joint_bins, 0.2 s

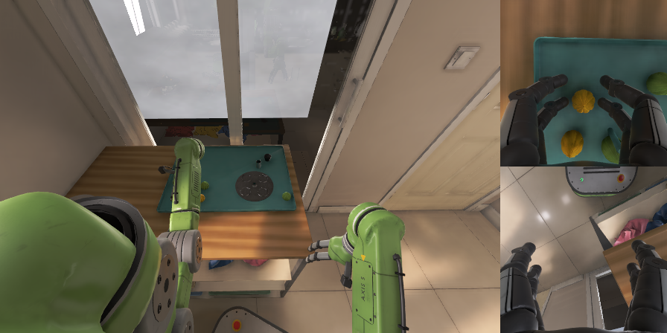R joints -15 -51 95 74 106 164 31, 369 -120 60, 0 0 -100, 0 100 0, 126, tips 18 -74 147, 18 74 147, -18 74 147, -18 -74 147. L joints 30 -18 83 44 108 134 -61, 398 494 31, -17 34 -93, 90 44 0, 43, tips 18 29 147, 18 -29 146, -18 -30 147, -18 30 147. Torso joints 635. Base. Head 25 46. Camera 105 35 663, 63 29 -72, 42 -91 0

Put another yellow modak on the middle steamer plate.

128 128 128 128 128 128 128 255 128 128 128 128 128 128 128 128 128 128 128 128 128 128 128 128 128 128 128 81 128 126 127 128 130 128 128 130 128 128 126 128 128 128 128 128 128 128
